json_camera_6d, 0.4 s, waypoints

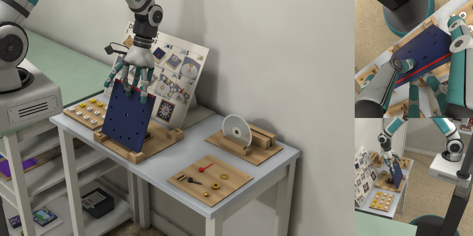R -147 -83 1653, -23 95 22, 67 -1 75, 5, tips 0 -9 147, 89 -29 145, 6 9 146, -6 9 146, -89 -29 145. Base. Camera 923, -1 -87 -49
{"arm": {"position": [-0.147, -0.083, 1.653], "rotation": [-0.708, -0.319, 0.630, 0.666, -0.005, 0.746], "gripper": 0.005, "thumb": [0.000, -0.009, 0.147], "index": [0.089, -0.029, 0.145], "middle": [0.006, 0.009, 0.146], "ring": [-0.006, 0.009, 0.146], "little": [-0.089, -0.029, 0.145]}, "base": [0.000, 0.000, 0.000]}

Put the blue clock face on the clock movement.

{"arm": {"position": [-0.114, -0.069, 1.697], "rotation": [-0.709, -0.320, 0.628, 0.633, 0.102, 0.767], "gripper": 0.004, "thumb": [0.001, 0.013, 0.132], "index": [0.089, -0.029, 0.146], "middle": [-0.001, -0.009, 0.134], "ring": [0.000, -0.007, 0.135], "little": [-0.089, -0.029, 0.145]}, "base": [0.000, 0.000, 0.000]}
